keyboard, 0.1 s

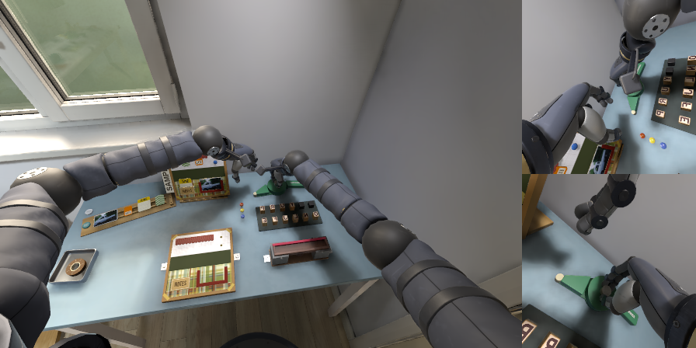R 61 633 554, 0 100 0, -25 0 97, 13, tips 15 28 124, 23 56 125, 5 55 125, -11 43 56, -22 42 51. L -55 525 499, 1 100 1, -58 1 -81, 54, tips 15 -12 124, 24 -81 125, 6 -81 125, -10 -40 66, -22 -39 59. Camera 669, 0 73 68, 100 0 0

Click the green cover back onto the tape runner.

R> r5 w1 x13 L> x1
